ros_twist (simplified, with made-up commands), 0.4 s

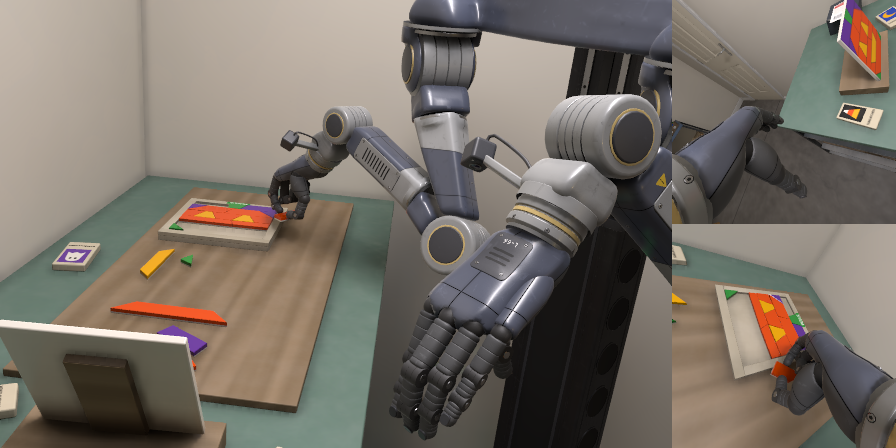R 212 -443 59, 13 1 -99, 5 -100 0, 9, tips 18 30 107, 18 63 108, 7 45 63, -10 43 56, -22 42 50. L 517 278 198, 0 0 -100, -100 0 0, 96, tips 15 12 123, 21 -106 124, 4 -106 125, -13 -107 122, -28 -104 102. Base. Camera 911 596 517, -58 -73 -35, -80 60 7

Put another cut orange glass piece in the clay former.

right_twist: {linear: {x: 0.033, y: -0.023, z: 0.000}, angular: {x: 0.00, y: 0.00, z: 1.28}}
right_gripper: {position: 0.000}
right_thumb: {thumb_x: 0.000, thumb_y: 0.000, thumb_z: 0.000}
right_index: {index_x: 0.000, index_y: 0.000, index_z: 0.000}
right_middle: {middle_x: 0.000, middle_y: 0.000, middle_z: 0.000}
right_ring: {ring_x: 0.000, ring_y: 0.000, ring_z: 0.000}
right_little: {little_x: 0.000, little_y: 0.000, little_z: 0.000}
left_twist: {linear: {x: 0.001, y: 0.000, z: 0.000}, angular: {x: 0.00, y: 0.00, z: 0.00}}
left_gripper: {position: 0.096}
left_thumb: {thumb_x: 0.000, thumb_y: 0.000, thumb_z: 0.000}
left_index: {index_x: 0.000, index_y: 0.000, index_z: 0.000}
left_middle: {middle_x: 0.000, middle_y: 0.000, middle_z: 0.000}
left_ring: {ring_x: 0.000, ring_y: 0.000, ring_z: 0.000}
left_little: {little_x: 0.000, little_y: 0.000, little_z: 0.000}
cmd_vel: {linear: {x: 0.000, y: 0.000}, angular: {z: 0.000}}
